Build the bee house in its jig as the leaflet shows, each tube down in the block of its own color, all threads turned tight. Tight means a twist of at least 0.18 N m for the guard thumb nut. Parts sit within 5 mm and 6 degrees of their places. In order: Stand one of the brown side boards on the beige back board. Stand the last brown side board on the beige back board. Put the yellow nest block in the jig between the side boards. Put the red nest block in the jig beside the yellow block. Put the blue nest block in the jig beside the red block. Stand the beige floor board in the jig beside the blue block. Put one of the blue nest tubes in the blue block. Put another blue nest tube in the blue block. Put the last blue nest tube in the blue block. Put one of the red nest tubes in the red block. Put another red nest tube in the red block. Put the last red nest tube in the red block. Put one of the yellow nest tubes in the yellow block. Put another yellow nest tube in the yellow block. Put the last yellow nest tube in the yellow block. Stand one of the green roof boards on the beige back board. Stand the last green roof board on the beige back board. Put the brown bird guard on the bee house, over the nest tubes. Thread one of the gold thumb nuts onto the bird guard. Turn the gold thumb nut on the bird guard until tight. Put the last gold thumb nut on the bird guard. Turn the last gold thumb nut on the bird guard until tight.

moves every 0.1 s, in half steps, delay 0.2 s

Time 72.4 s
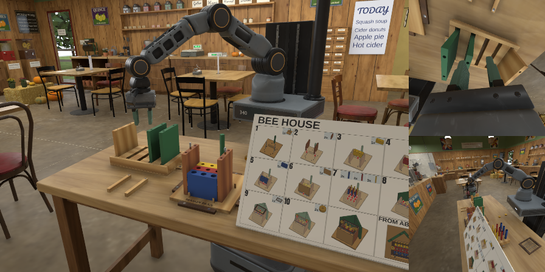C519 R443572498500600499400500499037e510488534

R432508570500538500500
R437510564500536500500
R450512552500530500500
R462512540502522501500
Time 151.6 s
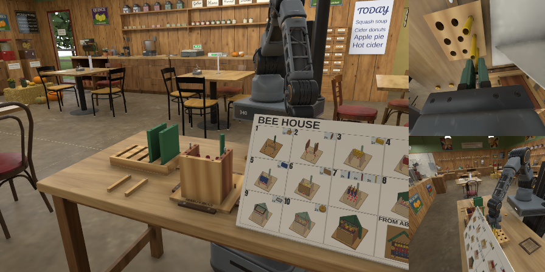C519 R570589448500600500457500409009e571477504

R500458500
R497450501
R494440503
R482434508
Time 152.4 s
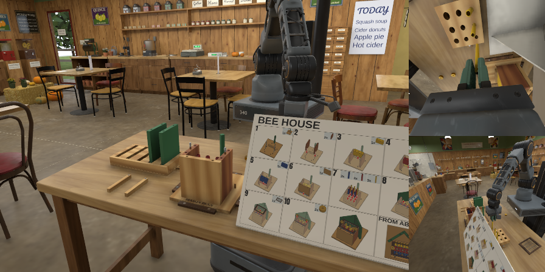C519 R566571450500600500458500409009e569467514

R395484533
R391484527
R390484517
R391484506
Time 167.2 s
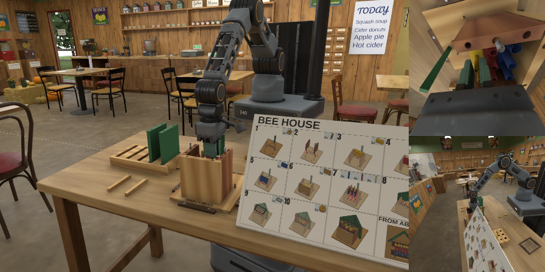C519 R506587453501600499458500409014e539483508

R500458500
R505454503500500500506
R526458510
R554468518
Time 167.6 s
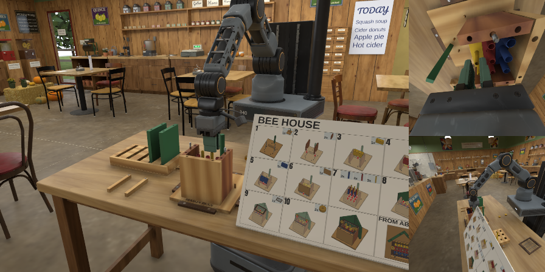C519 R506581453501600499458500409014e540480510

R581482527
R599492532
R608500532
R610502529
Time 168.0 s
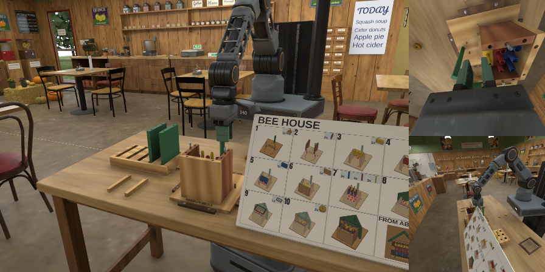C519 R522575458500600499458499409020e549470515

R611504518
R612504505
R611504486
R608504471
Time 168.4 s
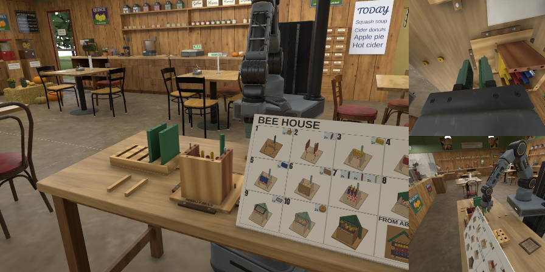C519 R545576462500600499458500409020e559465518

R603506454
R598506442
R590506440
R583508441500500500500
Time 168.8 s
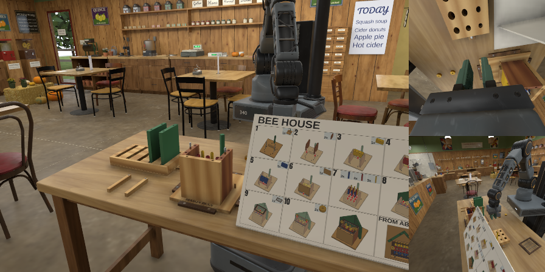C519 R566577454500600500458500409020e569468513

R566510452
R550512464
R531512476
R519512486
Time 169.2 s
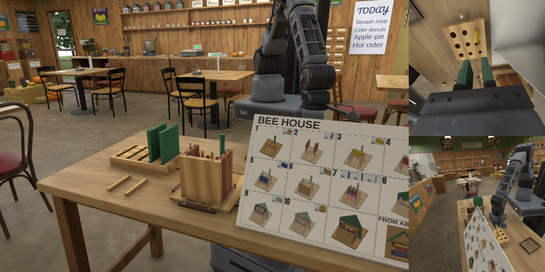C519 R580579444500600500458500409020e575473508

R508512493
R502508497
hold
hold
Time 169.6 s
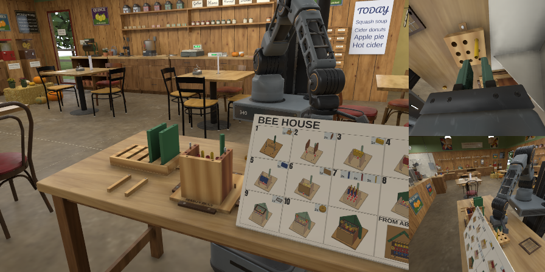C519 R584581442500600500458500409020e577476505

R500500500
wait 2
R500508500
R500518500
R500528500500502500500
R500532500
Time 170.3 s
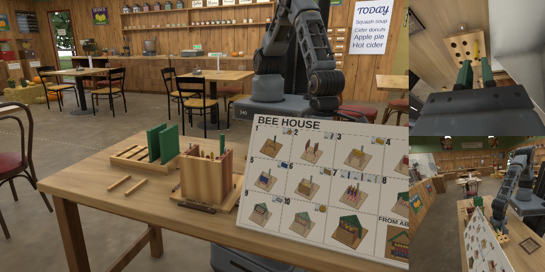C519 R584583441500600500458500409020e577477504

R500526500
R498518499
hold
R499504502
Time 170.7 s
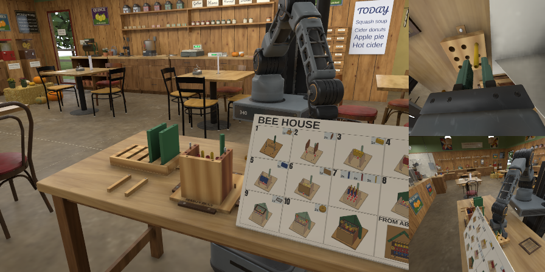C519 R584589441500600500457500410020e578480502

hold
R500500500500500500488
hold
hold
hold
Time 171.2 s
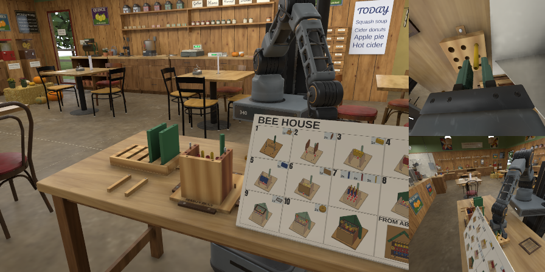C519 R584589441500600500457500410020e578480501

hold
hold
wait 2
R500486500
R500472500
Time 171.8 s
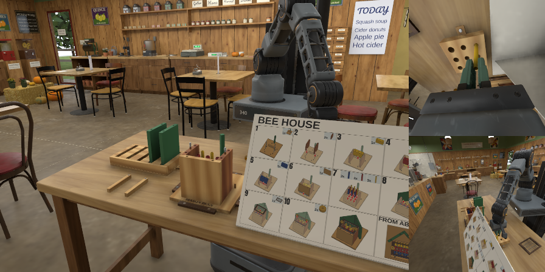C519 R583589441500600500457500410009e578480501

R500458500
R499448502
R492440502
R480434503
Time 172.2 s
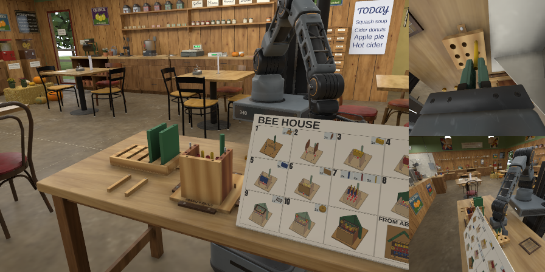C519 R584583441500600499457500410009e577478503

R456428505
R432426508
R415430510
R409436511
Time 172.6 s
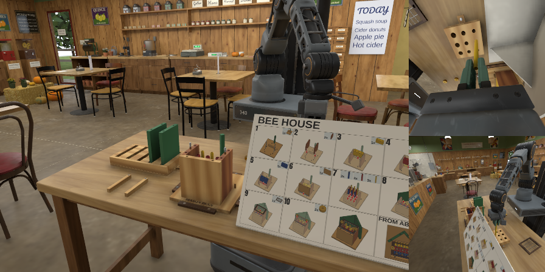C519 R575567443500600499457500410009e573469512

R406444512
R402448512
R399450513
R399448513
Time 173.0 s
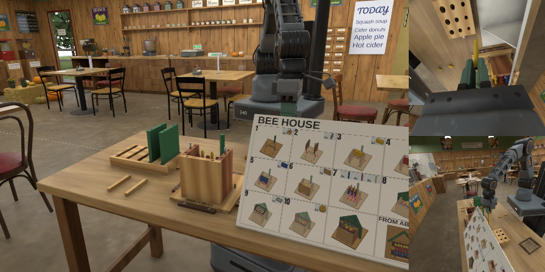C519 R558556445501600499458500409009e567465517

R402450512
R400456511
R395472512
R395490512
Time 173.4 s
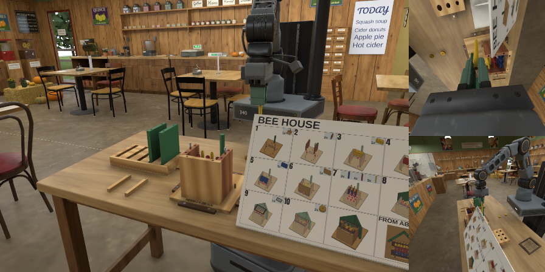C519 R535544448501600499458500409009e558462522

R409526511
R429560509499498502500
R454582504
R476586503
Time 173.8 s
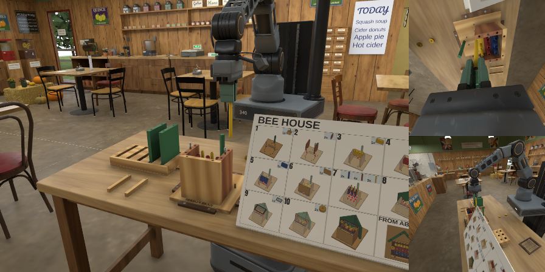C519 R516548450500600499458499409009e550466520

R490574501
R497556501
R500536500
R500524500
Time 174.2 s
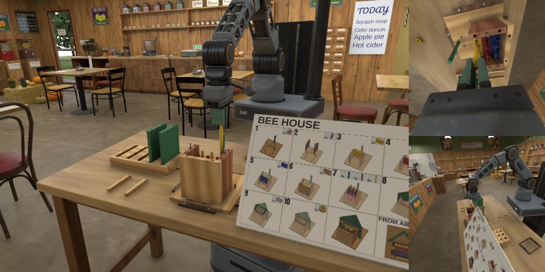C519 R512563450500600499458499409009e546471515

R501512498
R500508500
hold
hold
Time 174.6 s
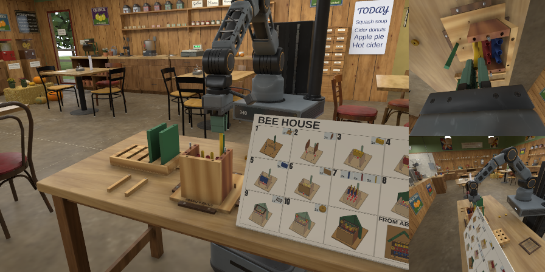C519 R512567450500600499458499409009e545473514

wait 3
R500502500
R502504501
R502508501
R500510500
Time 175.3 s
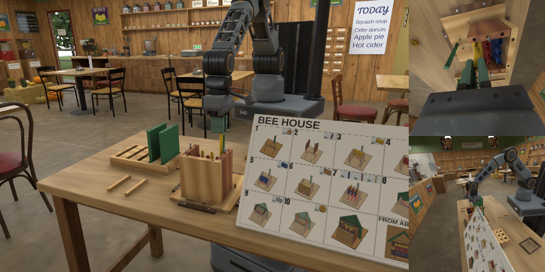C519 R512567450500600499458499409009e545473514

R500510500
R500508500
R500506500
hold
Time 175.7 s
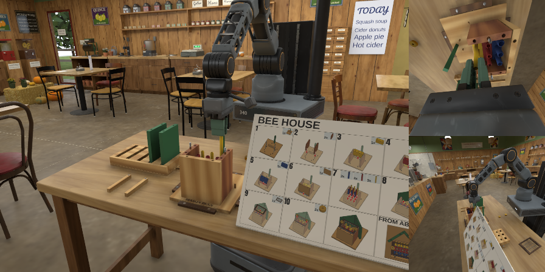C519 R512569450500600499458499409009e545474513

hold
hold
R500512500
R500528500
R500550500
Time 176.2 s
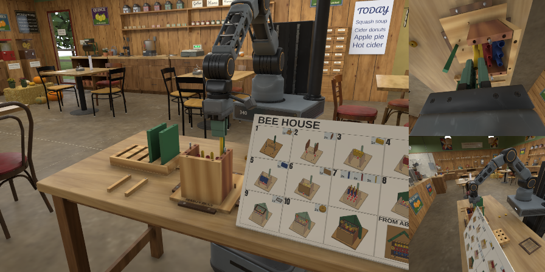C519 R512570450500600499458499409009e545474513

R500562500
R500560500
R500550500
R500536500
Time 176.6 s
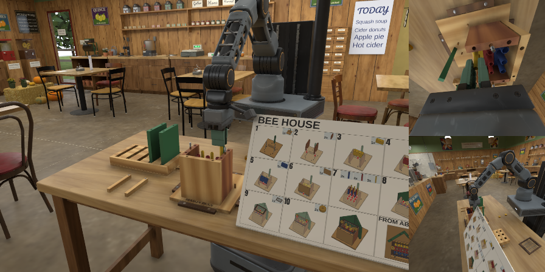C519 R512581450500600499458499409009e543479509

R500524500500500500505
R500510500
hold
R500500500
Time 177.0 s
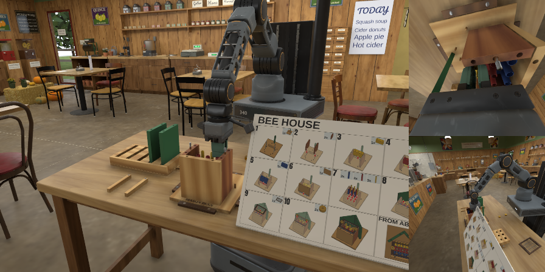C519 R512587450500600499458499409009e542482507

hold
hold
hold
hold
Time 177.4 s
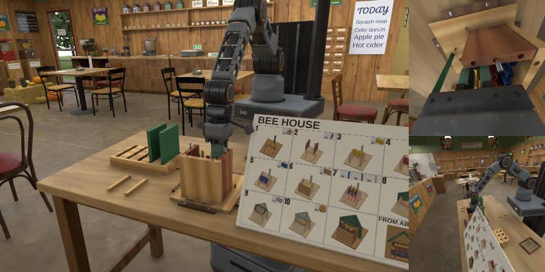C519 R512588450500600499458499409014e542482507

R500486500
R500470500
R500458500
R498452503500502500522
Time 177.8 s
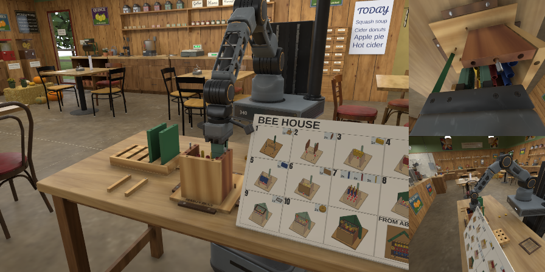C519 R512586450500600499458499409014e542481508

R487458516500514500500
R476466528500526500500
R465476538501534498500
R462484543501538498500
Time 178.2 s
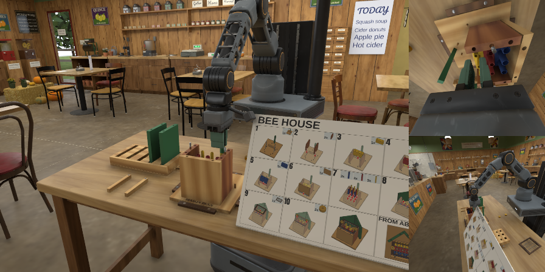C519 R511577452500600499453499412014e543476512

R461490545500540500500
R461494545500540500500
R461494545500540500500
R460496547500540500500
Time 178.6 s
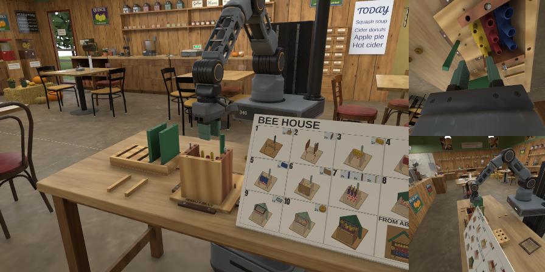C519 R504574460500600499433499426036e541473516

R461496545500540500500
R461496545501540498500
R460496544503540499500
R460496544502540501500
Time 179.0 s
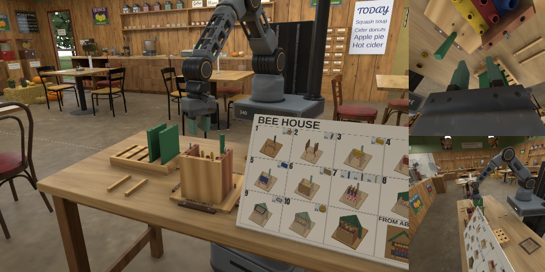C519 R495573471500600499413499451036e536471522

R461496545500542500500
R461496545500540500500
R461496545500540500500
R461496545500540500500
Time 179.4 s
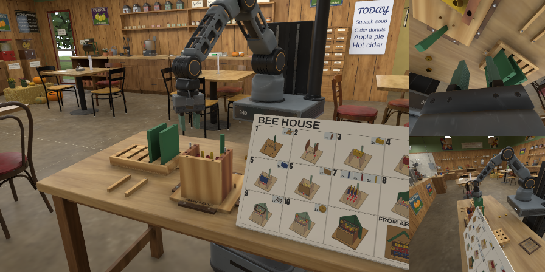C519 R487572480500600499402500479036e533470527

R461496545500540500500
R460498547502540501500
R461500545502540501500
R462502543500540500500
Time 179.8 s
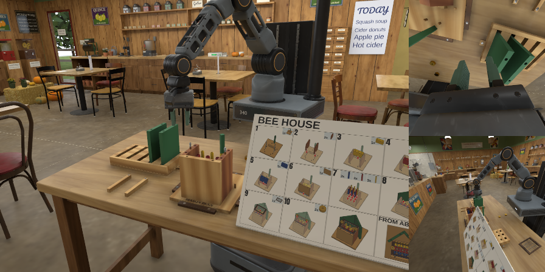C519 R478571489500600499400500508036e530469531

R467504539500536500500
R473508533501528498500
R480508523500520500500
R486510513500512500500
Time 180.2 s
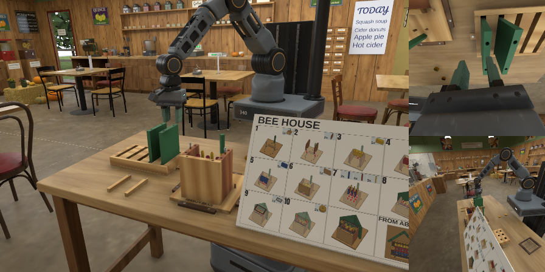C519 R471572498500600499406500535036e526470535

R494508506500506500500
R499508502
hold
R500502500
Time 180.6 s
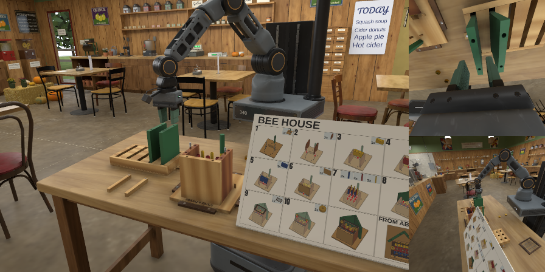C519 R469574501500600499409501542036e525471535

hold
hold
R500510500
R500522500
R500536500
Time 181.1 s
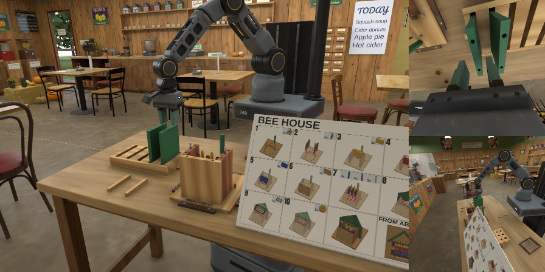C519 R469574501500600499409501542036e524472535

R500542500
R500536500
R500524500
R500512500
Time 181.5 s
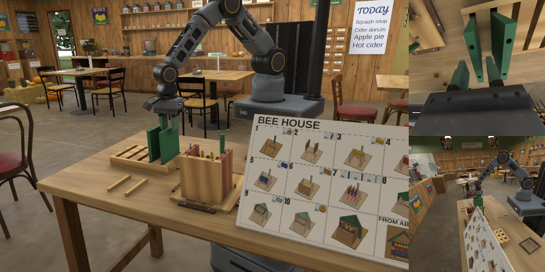C519 R469582501500600499409501542036e521476533

hold
hold
R500500500502500501471
hold
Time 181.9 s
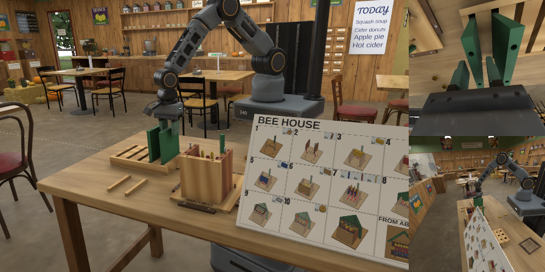C519 R469584501500600499409501542036e521476533

hold
hold
hold
hold
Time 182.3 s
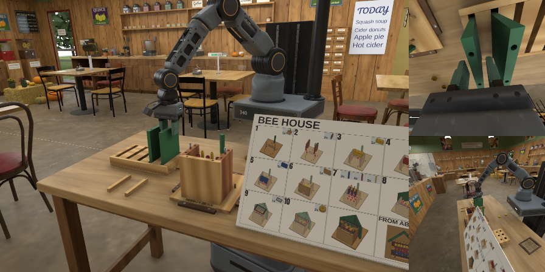C519 R469584501500600500409500542027e521476532

hold
hold
hold
hold
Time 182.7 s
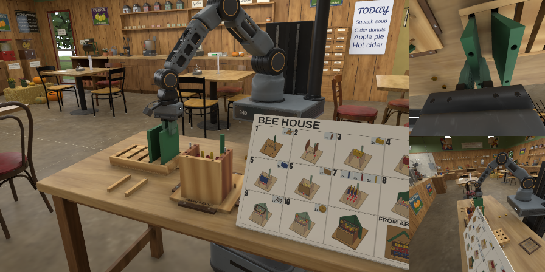C519 R469584501500600500409500542013e521476532

R500486500
R500472500
R500456500
R500446500
R503434499
R509424496500498500500
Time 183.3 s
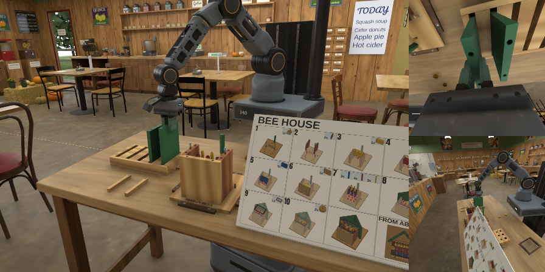C519 R469578501500600500409500542013e524472534

R525414491500492500500
R543408485500486500500
R562414479500478500500
R576424474501474498500
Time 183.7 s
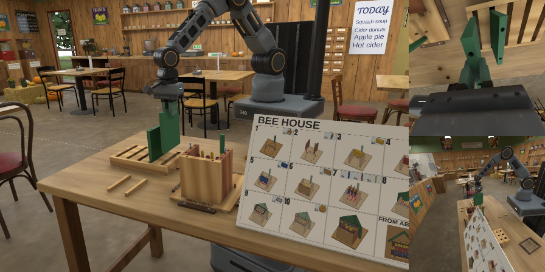C519 R471564500500600500408500540013e530467537

R588438469501470498500
R591446464500470500500
R591450456500468500500
R587450450501468498500
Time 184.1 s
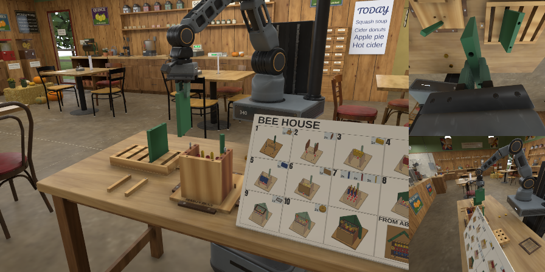C519 R489546494500600500402500520013e547456542

R583450441499466497500
R578448434498466499500
R572450428500468500500
R568458423500468500500
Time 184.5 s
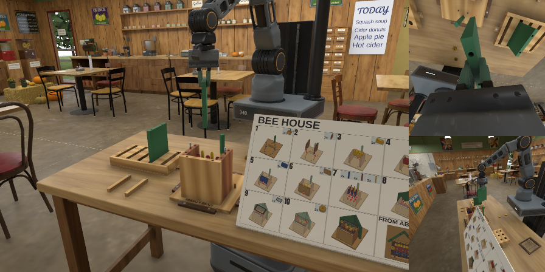C519 R506536483500600500400500497013e556454543

R561484424500470500500
R554514432498472499500
R541554447499480497500
R528586463500486500500
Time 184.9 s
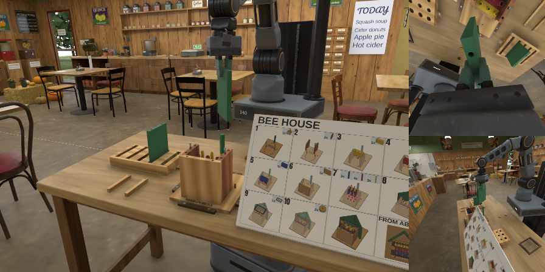C519 R520530468499600500403499475013e558455537

R514606478500492500500
R508610490
R501608498
R500600500
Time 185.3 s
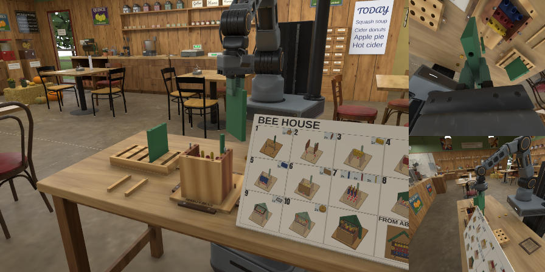C519 R525548461500600500406500466013e555460528

R496584500
R489564499
R482548499
R480536498
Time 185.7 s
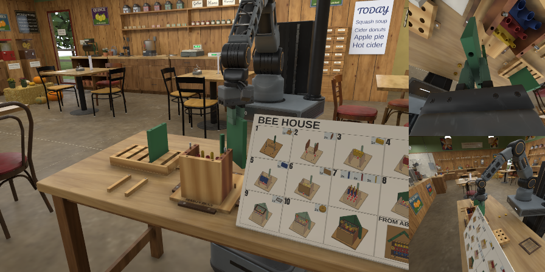C519 R525567460500600500406500466013e551466520

R485526498
R491518500500498500500
R496512500
R498508499
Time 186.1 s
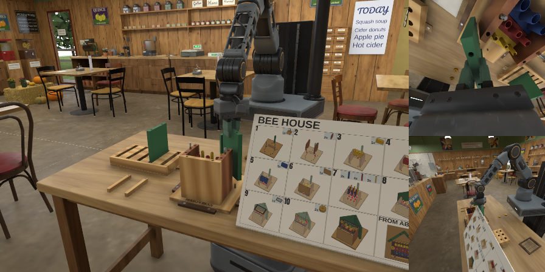C519 R522574460500600500406500466013e549469517

hold
hold
hold
hold
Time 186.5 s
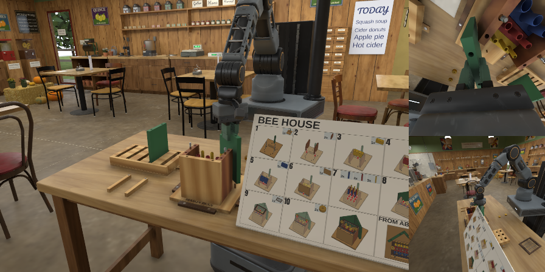C519 R521576460500600500406500465013e548470516

hold
R500500500
R500504500
R500508500
R497510501
R497512501
R500512500
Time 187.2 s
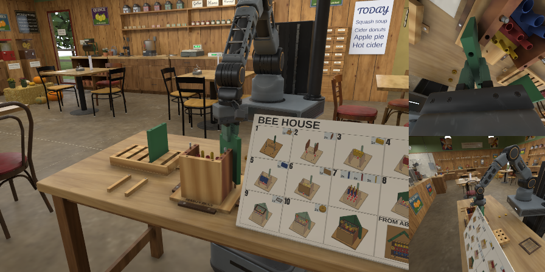C519 R521577460500600500406500465013e548470515

R500510500
R500510500
R500510500
R500510500
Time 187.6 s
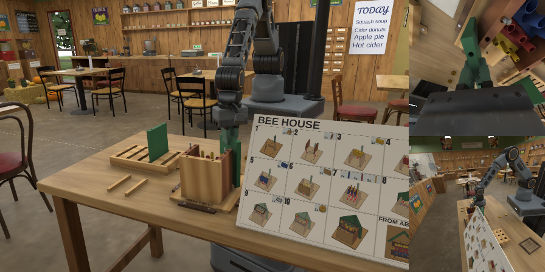C519 R521580460500600500406500465013e547472514

R500510500
R500510500
R500508500500500500510
R500504500500500500508
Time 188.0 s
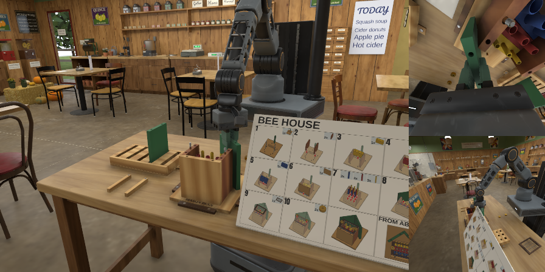C519 R521582460500600500406500465013e547473513

hold
hold
hold
hold
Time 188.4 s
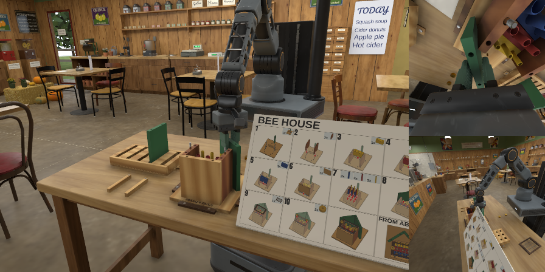C519 R521583460500600500406500465023e547473513

hold
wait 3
R500486500
R500472500
R500462500
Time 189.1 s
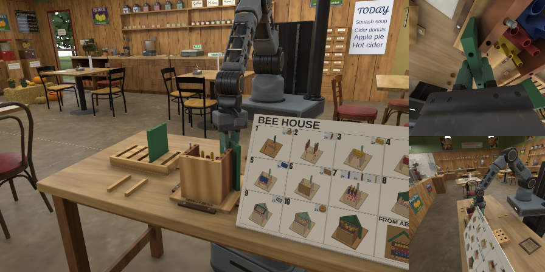C519 R521583460500600500406500465021e547473513

R495458504500502500514
R481460514500508500500
R460468531500514500500
R437480547500522500500
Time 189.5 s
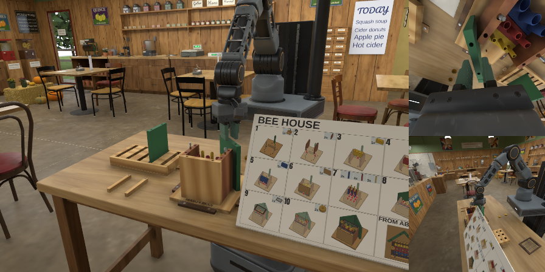C519 R520575460500600500406500466021e548470516

R421488557500528500500
R412492563500532500500
R410496564500532500500
R411498565500532500500
